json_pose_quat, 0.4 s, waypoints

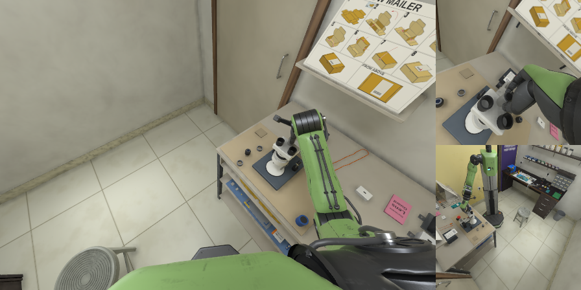R 515 -356 260, 0 -1 -100, 72 -70 1, 10, tips 12 29 124, 18 64 125, 6 45 70, -10 41 62. Base. Camera 122 -8 822, 57 -6 -82, -11 -99 0
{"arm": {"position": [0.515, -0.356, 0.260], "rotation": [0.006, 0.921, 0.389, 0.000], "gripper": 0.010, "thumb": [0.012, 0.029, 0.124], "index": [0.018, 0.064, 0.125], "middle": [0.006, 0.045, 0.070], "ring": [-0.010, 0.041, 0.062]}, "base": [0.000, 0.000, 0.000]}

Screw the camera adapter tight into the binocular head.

{"arm": {"position": [0.515, -0.355, 0.260], "gripper": 0.017, "thumb": [0.016, 0.024, 0.124], "index": [0.015, 0.069, 0.125], "middle": [0.006, 0.045, 0.069]}}
